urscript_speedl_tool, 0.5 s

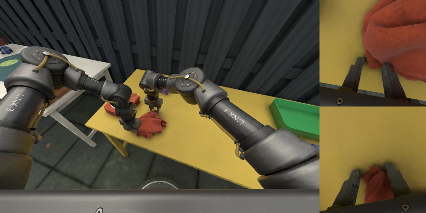R -37 600 477, 3 100 8, 94 0 -34, 45. L -160 597 313, 0 100 0, 94 0 -34, 32. Base. Camera 1418, 0 76 65, 100 0 0

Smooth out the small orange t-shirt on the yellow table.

speedl(in_tool([0.000, 0.002, 0.005, 0.00, 0.00, 0.00]), a=5) # right
rq_move(150) # right
speedl(in_tool([0.000, 0.000, 0.000, 0.00, 0.00, 0.00]), a=5) # left
rq_move(180) # left
set_base([0.000, 0.000, 0.000])
